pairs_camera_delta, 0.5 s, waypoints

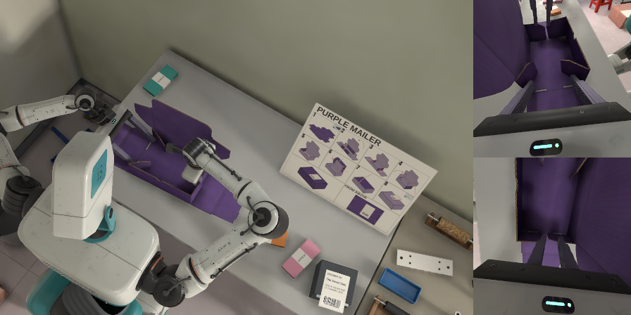R -114 52 1742, -1 27 96, 47 -85 24, 30. L -315 -22 1807, 61 62 50, -46 79 -41, 97. Base. Camera 1686, 9 -41 -91

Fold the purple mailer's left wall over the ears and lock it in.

R: position x=+0 y=+6 z=+15 rotation rx=-0.4 ry=-0.9 rz=+0.3 grip=+2 | L: position x=-78 y=-48 z=-8 rotation rx=+7.9 ry=-13.8 rz=+7.1 grip=+1 | base forward=-1 left=+0 turn_left=+0.0
